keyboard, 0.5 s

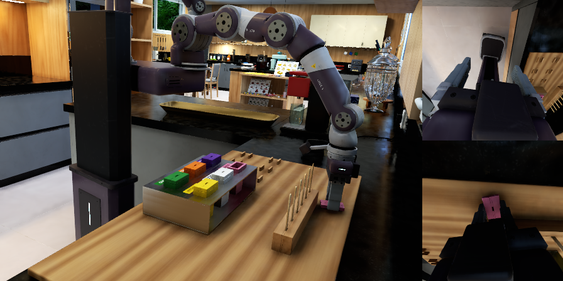R 337 370 801, -1 100 0, -23 0 -97, 33. L -69 67 1479, 0 100 0, 79 0 -61, 94. Base. Camera 404, 1 27 96, 100 -6 0

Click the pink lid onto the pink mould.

R> r30 s1 x11
